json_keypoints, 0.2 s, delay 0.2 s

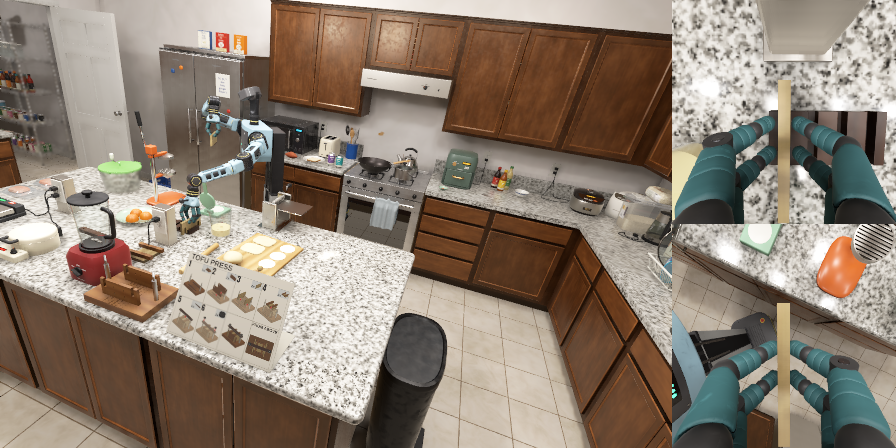R 317 -56 382, 8 24 -97, 94 -34 0, 6, tips 18 -11 130, 19 11 130, -19 11 130, -19 -11 130. L 544 596 71, 19 19 -96, 70 -71 0, 16, tips 19 15 131, 19 -17 131, -19 -16 131, -19 17 131. Base. Camera 661 2459 964, -43 -79 -43, -90 43 12
{"right": {"points": [306.5, -85.1, 497.5, 304.5, -51.8, 381.6, 328.6, -60.5, 381.5], "thumb": [18.4, -11.0, 130.4], "index": [18.6, 10.8, 130.2], "middle": [-18.6, 10.6, 130.3], "ring": [-18.6, -11.0, 130.2]}, "left": {"points": [521.7, 573.7, 186.9, 556.9, 583.2, 71.1, 531.6, 609.0, 71.2], "thumb": [18.6, 15.3, 130.6], "index": [18.6, -17.0, 130.9], "middle": [-18.6, -16.0, 130.9], "ring": [-18.6, 17.3, 130.8]}, "base": [0.0, 0.0, 0.000]}

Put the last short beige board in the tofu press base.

{"right": {"points": [306.6, -85.1, 497.8, 307.2, -52.8, 381.8, 326.0, -59.6, 381.7], "thumb": [18.4, 5.3, 123.1], "index": [18.6, -18.7, 111.4], "middle": [-18.6, -20.2, 109.6], "ring": [-18.6, 16.6, 113.7]}, "left": {"points": [521.8, 573.7, 186.9, 553.2, 587.2, 71.2, 535.5, 605.2, 71.2], "thumb": [18.6, 11.5, 131.0], "index": [18.6, -10.8, 130.9], "middle": [-18.6, -10.2, 131.0], "ring": [-18.6, 11.4, 130.8]}}
